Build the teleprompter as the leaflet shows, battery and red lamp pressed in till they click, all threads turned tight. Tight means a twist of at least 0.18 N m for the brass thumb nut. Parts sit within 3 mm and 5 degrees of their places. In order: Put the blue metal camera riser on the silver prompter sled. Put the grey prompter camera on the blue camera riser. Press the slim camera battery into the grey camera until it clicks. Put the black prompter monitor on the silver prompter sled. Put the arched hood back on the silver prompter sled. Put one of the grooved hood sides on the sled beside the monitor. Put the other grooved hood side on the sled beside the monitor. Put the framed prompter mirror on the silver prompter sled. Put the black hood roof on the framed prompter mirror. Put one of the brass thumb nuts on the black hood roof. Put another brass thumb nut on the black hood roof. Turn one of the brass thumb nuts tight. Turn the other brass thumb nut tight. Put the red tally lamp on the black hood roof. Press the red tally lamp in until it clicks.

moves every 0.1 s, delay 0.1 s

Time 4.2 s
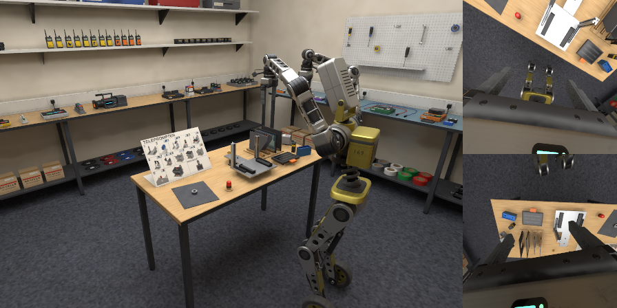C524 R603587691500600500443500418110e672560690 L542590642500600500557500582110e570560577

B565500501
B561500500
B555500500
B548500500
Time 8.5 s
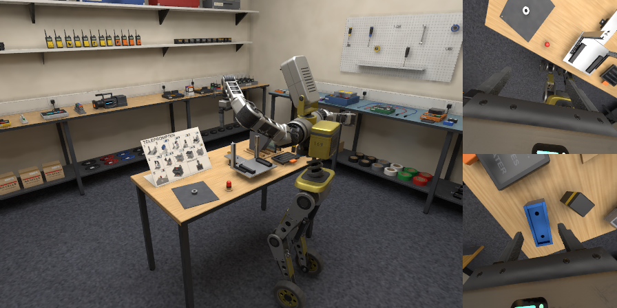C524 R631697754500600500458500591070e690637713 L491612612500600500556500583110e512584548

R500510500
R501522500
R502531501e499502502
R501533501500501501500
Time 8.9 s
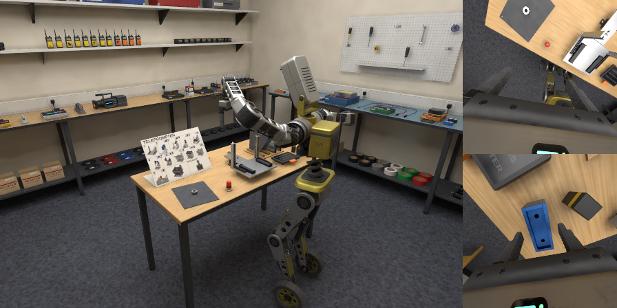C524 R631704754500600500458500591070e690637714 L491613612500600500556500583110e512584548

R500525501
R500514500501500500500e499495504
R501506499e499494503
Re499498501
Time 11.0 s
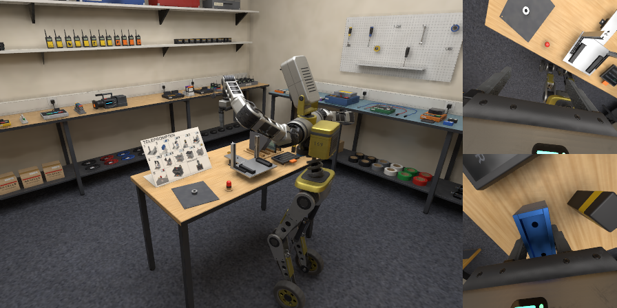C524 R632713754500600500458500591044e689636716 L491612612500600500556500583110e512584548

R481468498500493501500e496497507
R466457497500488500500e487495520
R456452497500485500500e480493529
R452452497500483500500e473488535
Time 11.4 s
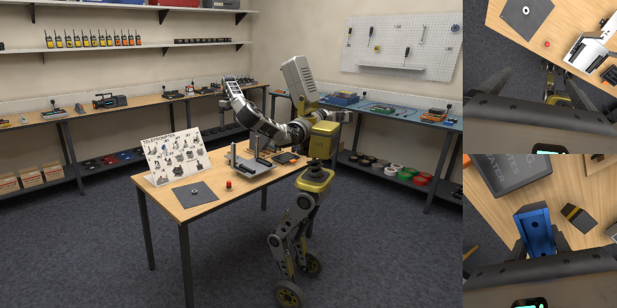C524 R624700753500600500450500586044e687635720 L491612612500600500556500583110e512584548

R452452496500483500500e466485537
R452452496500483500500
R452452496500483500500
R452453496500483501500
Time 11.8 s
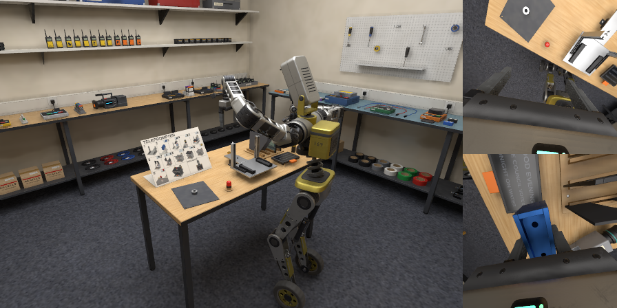C524 R603680752500600500429500571044e673628735 L491612612500600500556500583110e512584548

R452453497500483501500
R452452497500483500500
R452452496501483500500
R452454495501483501500e451467508
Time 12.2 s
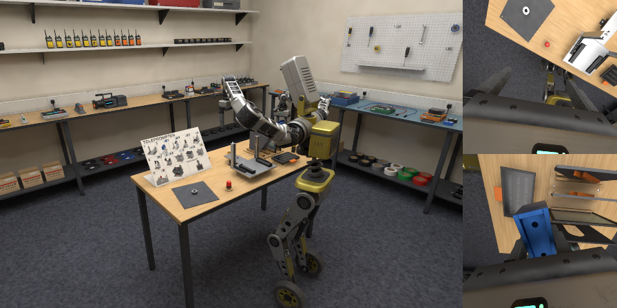C524 R582660751500600500414500550044e653615746 L491612612500600500556500583110e512584548

R453460494500483501500e452469503
R454471493500482500500e454473499
R456489490500481500500
R457506486501480501500
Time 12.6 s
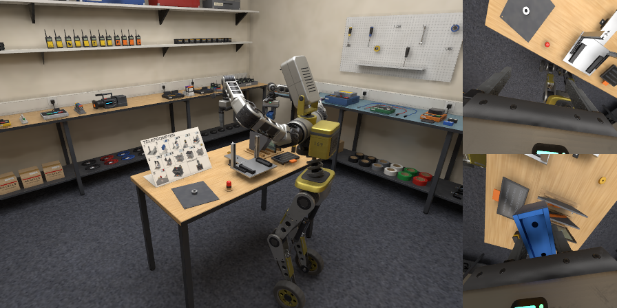C524 R561643748500600500403500525044e632602749 L491613612500600500556500583110e512584548

R459525483500479501500
R460539480500478501500
R461547479500478500500
R462548479500478500500
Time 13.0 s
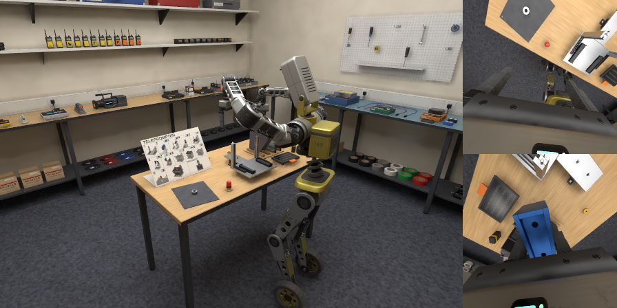C524 R543653741500600500400500494044e615602748 L491612612500600500556500583110e512584548

R462549479500477501500e459517491
R462549478501477501500
R461549478501477501500
R462548479500478500500
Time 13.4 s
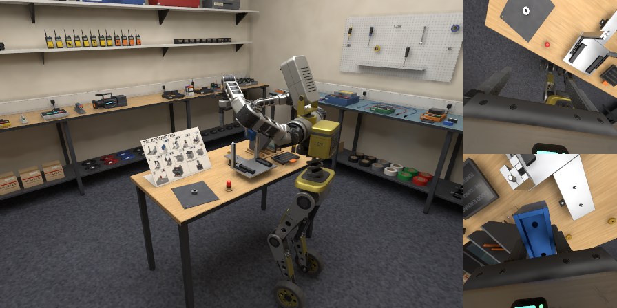C524 R526674732500600500408500460044e596610744 L491612612500600500556500583110e512584548

R470539483500482500500
R479527488500487501500
R490513495
hold
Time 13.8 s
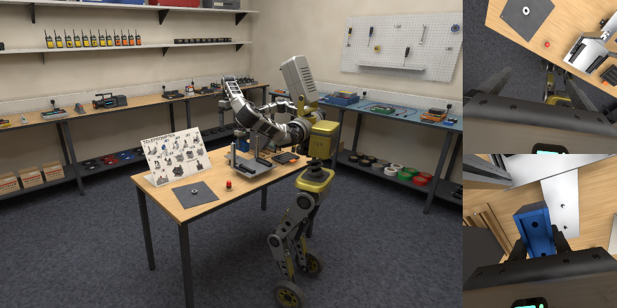C524 R512691724500600500423500437044e581620736 L491613612500600500556500583110e512584548

R500499501501500500500
hold
hold
hold
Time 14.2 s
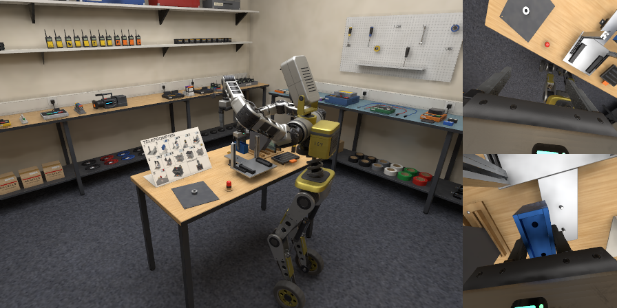C524 R511693724500600500423500436044e580621735 L491613612500600500556500583110e512584548

hold
R501498500
hold
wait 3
R494499496
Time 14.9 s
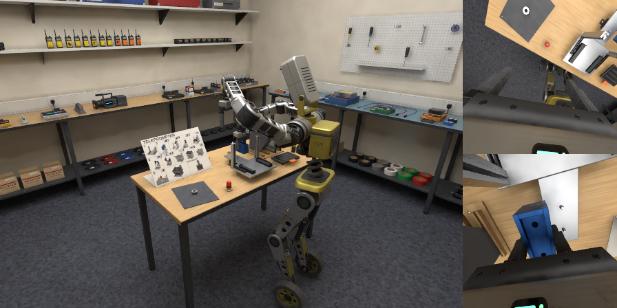C524 R511693724500600500423500436044e580621736 L491613612500600500556500583110e512584548

R488500491
R481501485
R478501483500499501500
R480501484
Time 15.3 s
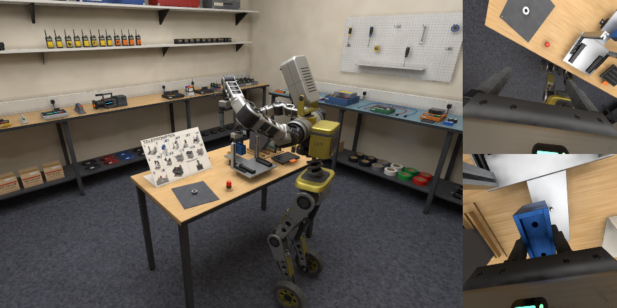C524 R505694720500600500424500436044e576622732 L491613612500600500556500583110e512584548

R485501489
R492502494
R498503498
R500504500
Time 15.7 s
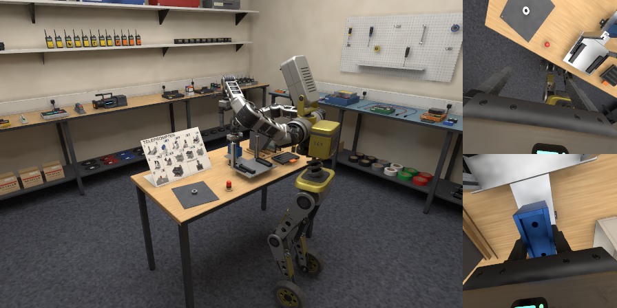C524 R500695716499600500424500435044e570624725 L491613612500600500556500583110e512584548

R501504500
R500504500
R500503500
R500501500
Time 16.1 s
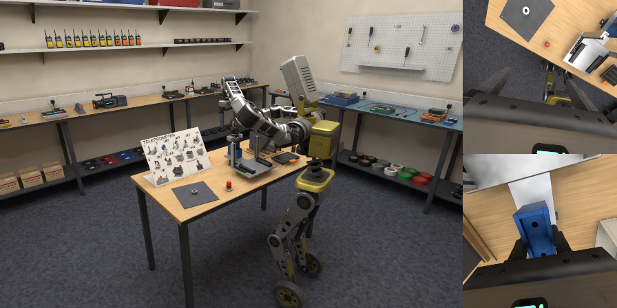C524 R500698716499600500424500435044e570626725 L491613612500600500556500583110e512584548

hold
hold
R501503500
R500506500
R500504500
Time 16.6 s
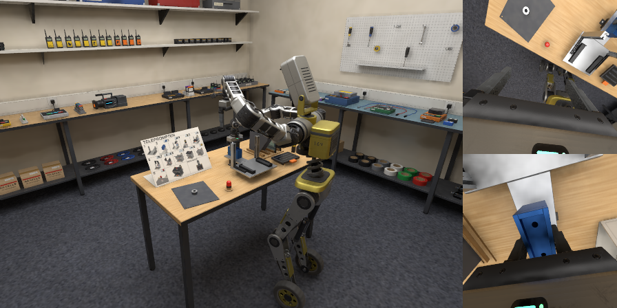C524 R500699716499600500424500435044e570627725 L491613612500600500556500583110e512584548

R500500499
hold
hold
R500500500500500500516
hold
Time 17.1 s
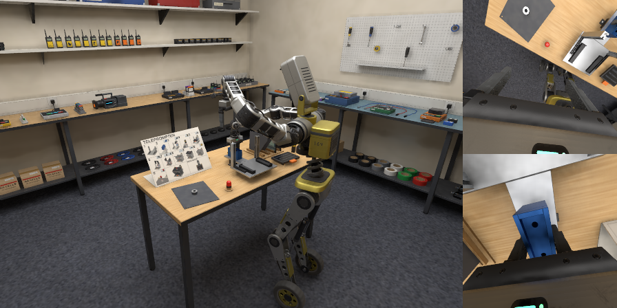C524 R500700716499600500424500435044e569627724 L491613612500600500556500583110e512584548

hold
hold
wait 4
R500501500
hold
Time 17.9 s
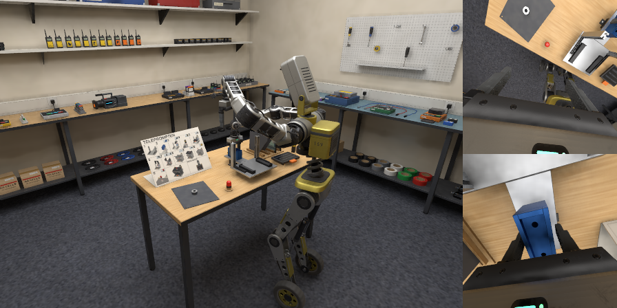C524 R500700716499600500424500435060e569627724 L491613612500600500556500583110e512584548

hold
hold
R501491500
R501480500
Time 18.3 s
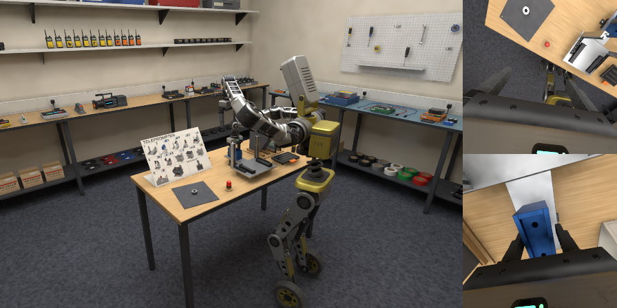C524 R500700716499600500424500435060e569628724 L491613612500600500556500583110e512584548

R503468503500502500500
R508461507500506500500
R519459519500515500500e522471521
R531462530499523500500
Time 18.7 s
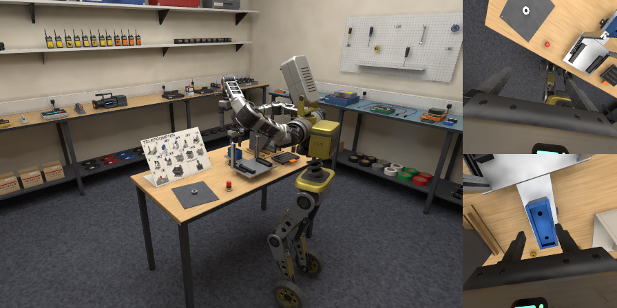C524 R502686718499600500420499441060e572620728 L491613612500600500556500583110e512584548

R538464535499527500500
R539466536499528499526
R540470537500529499500
R541474538500530499500
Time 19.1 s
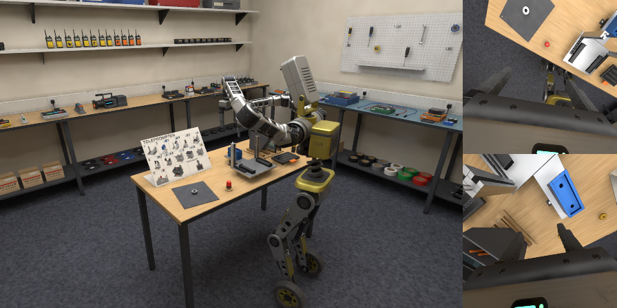C524 R519670733499600500403499477083e588610740 L491612612500600500556500583110e512584548

R542481539499531499500
R544488540499532500500
R545495542500532500500e544498512
R546498543500533499500e542501509
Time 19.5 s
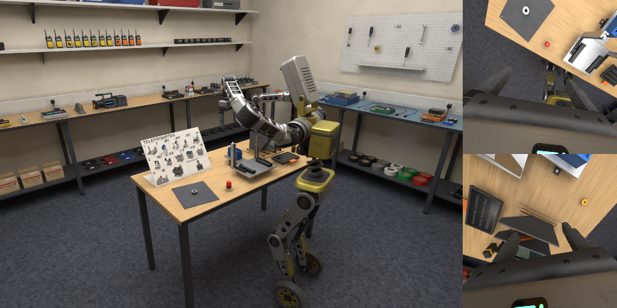C524 R538663750499600500403499524086e608606748 L491613612500600500556500583110e512584548

R546500543500534499500e540503506
R546501543500534499500
R546501543500533499500
R546501543500533500500
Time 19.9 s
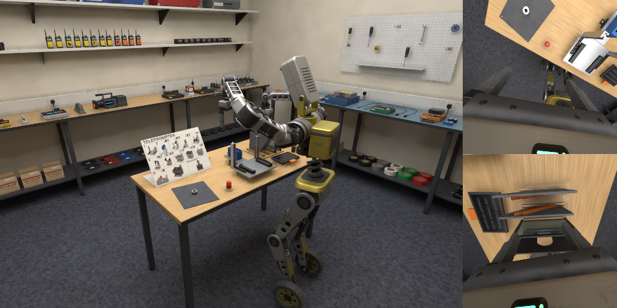C524 R558663769499600500428500569086e626608750 L491613612500600500556500583110e512584548

R545505542500533500500
R544511540500532499500
R541519538500530499500
R539526536500528500500
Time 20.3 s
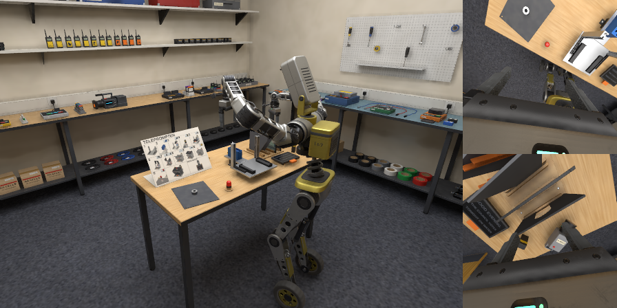C524 R578666787499600500469500595086e639612750 L491612612500600500556500583110e512584548

R537533535500527500500e508508500
R535538534501526499500
R535540533501526499500
R534540531500525500500
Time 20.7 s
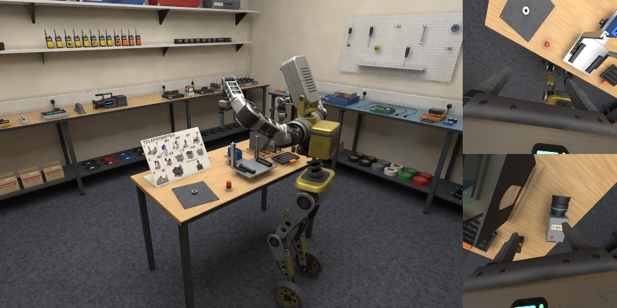C524 R594682802500600499510501599086e643616750 L491612612500600500556500583110e512584548

R527531525500519500500
R517520517501512500500
R507510508501506500500
hold
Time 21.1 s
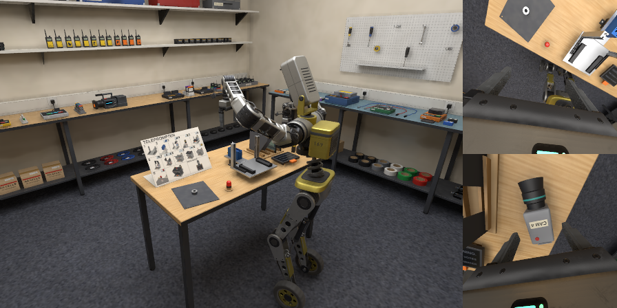C524 R605694811500600499535501594086e640621751 L491612612500600500556500583110e512584548

hold
hold
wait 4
R500511499
R499523498
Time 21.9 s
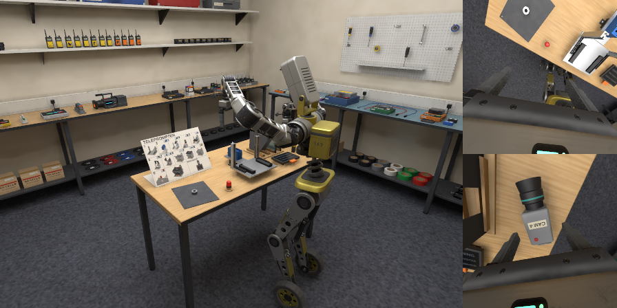C524 R605694811500600500536500593086e640622751 L491612612500600500556500583110e512584548

R498532499
R498534499
R499526499
R500514499
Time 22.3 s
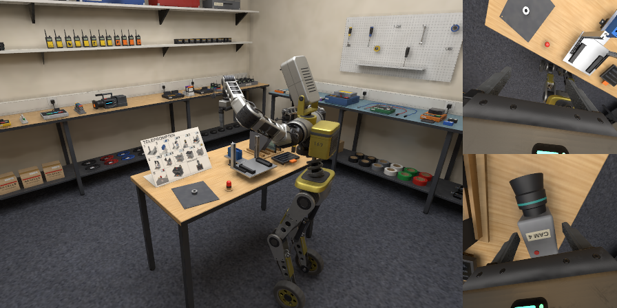C524 R604706811500600499536501593086e636626751 L491612612500600500556500583110e512584548

R500505500
R500502500
hold
R500500500500500500460
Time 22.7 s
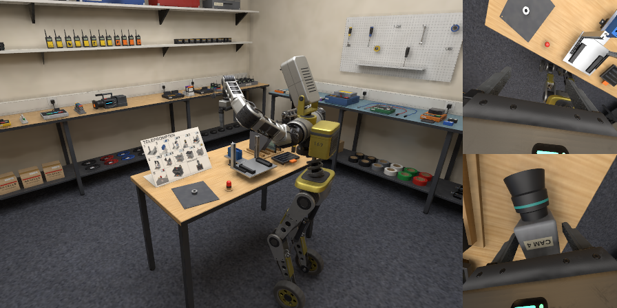C524 R604710810500600500536501593086e635628751 L491612612500600500556500583110e512584548

R500500500500500500460
R500500500500500500460
R500500500500500500490
R500500500500500500490
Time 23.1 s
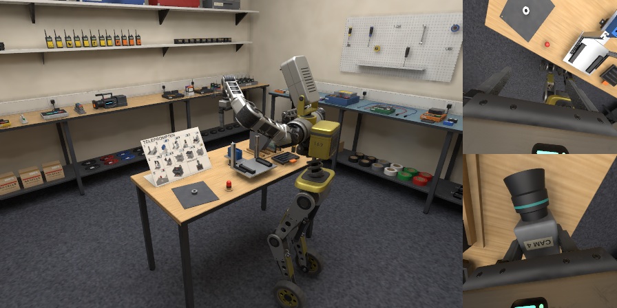C524 R604710810500600500536501593058e635628751 L491612612500600500556500583110e512584548

R500500500500500500490
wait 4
R500492500
R500482500
R499464500
R500448500
R500441500
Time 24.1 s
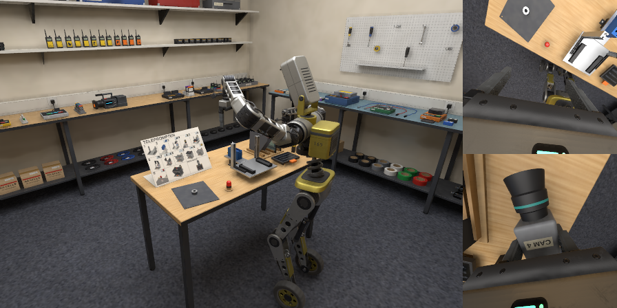C524 R604703810500600500536500593058e638625751 L491612612500600500556500583110e512584548

R499442500e509481498
R499442500e505481498
R499442499e503483498
R496446497500498500500e499483498
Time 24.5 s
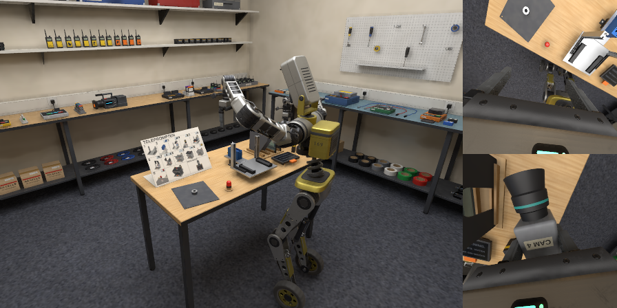C524 R604678811500600500536500593058e643617750 L491612612500600500556500583110e512584548

R491452494500494500500
R482461489500488500500
R475470484500483500500
R467480479500478500500
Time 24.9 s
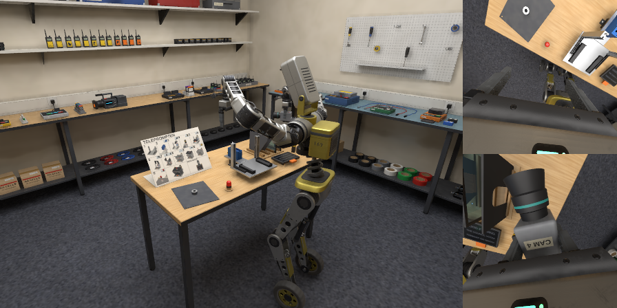C524 R600658808500600500527500596058e642610749 L491612612500600500556500583110e512584548

R460488475500474500500
R456494471500470500500
R453497469500468501500
R452498469500468501500
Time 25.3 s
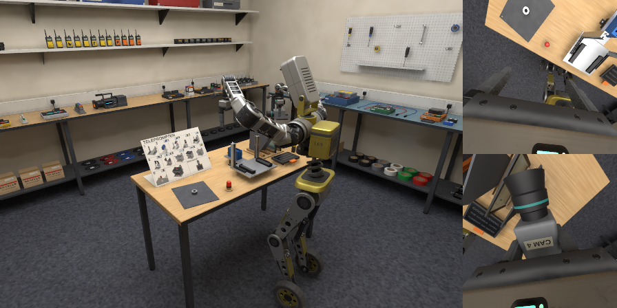C524 R584653798501600500488500599058e637608750 L491612612500600500556500583110e512584548

R453498469500468500500
R453497469500468500500e470492499
R453497469499468501500e469492497
R453498470500468501500e466494496
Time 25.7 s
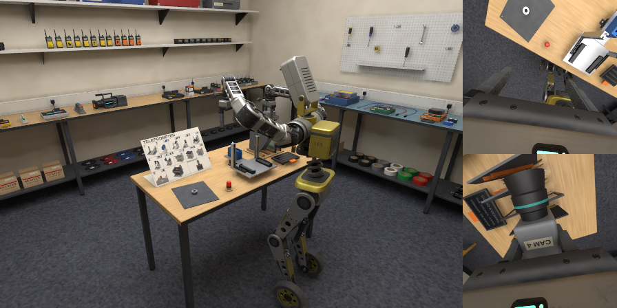C524 R563653784500600500442500582058e626605750 L491612612500600500556500583110e512584548

R453498470500468500500e465496493
R454499469500468500500e462497492
R455500468500468500500e464498489
R459504466500469501500e467502490
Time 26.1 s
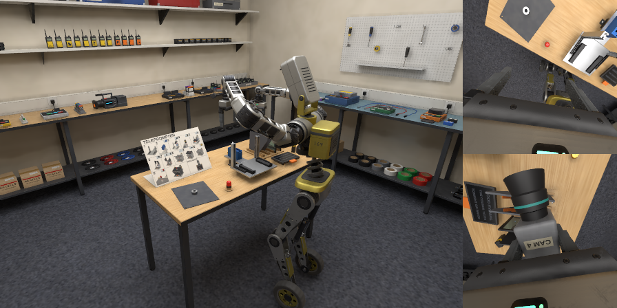C524 R542653771500600500410500544058e610604747 L491612612500600500556500583110e512584548

R464508465500470501500e471503490
R470514463500470500500e476505491
R475519460500470500500e480508493
R480524458499471500500e485509494
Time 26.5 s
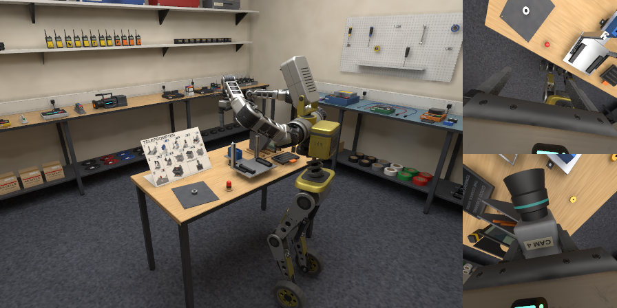C524 R526657756500600500400500499058e597605743 L491612612500600500556500583110e512584548

R484527456499472500500e485509494
R485529455500472500500e482510492
R485528456500472500500
R488522465500478500500
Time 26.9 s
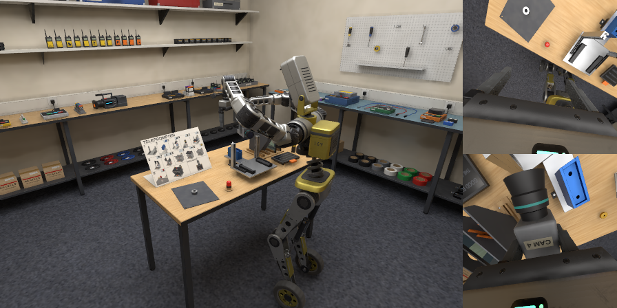C524 R517670737500600500410500456058e589609740 L491613612500600500556500583110e512584548

R492514477499485501500
R496506489
R499500497500498500500
hold
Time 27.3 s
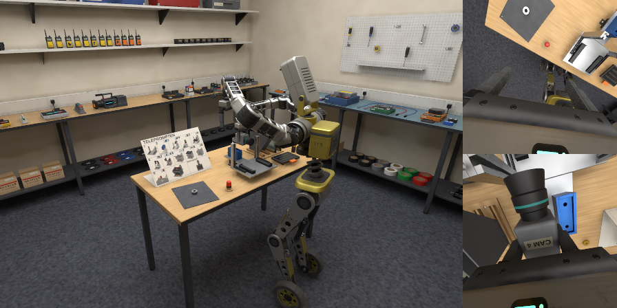C524 R513678726500600499424500435058e584613738 L491613612500600500556500583110e512584548

hold
hold
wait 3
R498498495
R495499489
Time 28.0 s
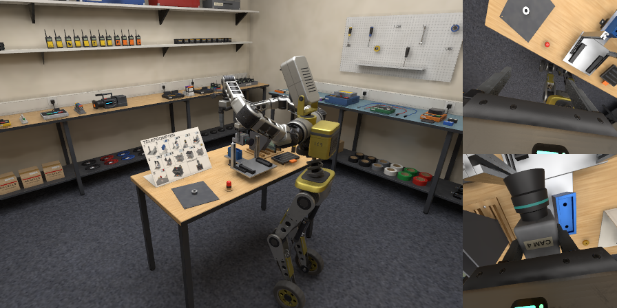C524 R513678726500600500424500435058e584613737 L491613612500600500556500583110e512584548

R490500482
R487500477
R487499474
R488499476
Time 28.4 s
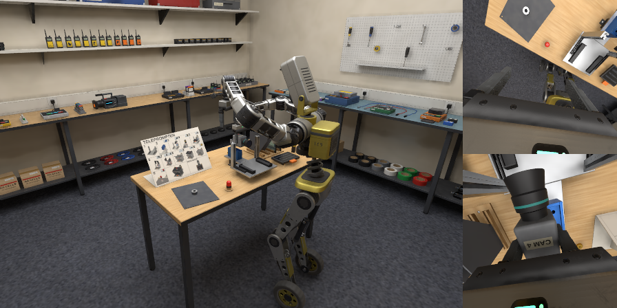C524 R508678718500600500424500435058e579614734 L491613612500600500556500583110e512584548

R490499481
R493499487
R497501493
R499503497
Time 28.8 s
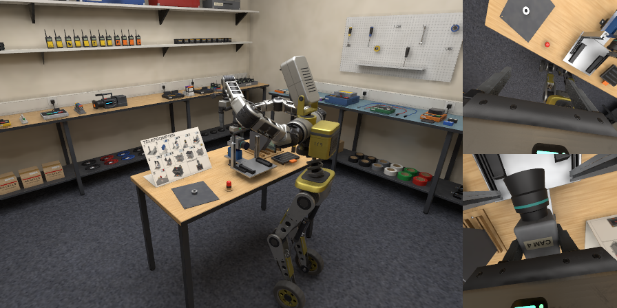C524 R504679711500600500424500435058e574614729 L491613612500600500556500583110e512584548

R500504500
R500504501
R500504500
R501504500
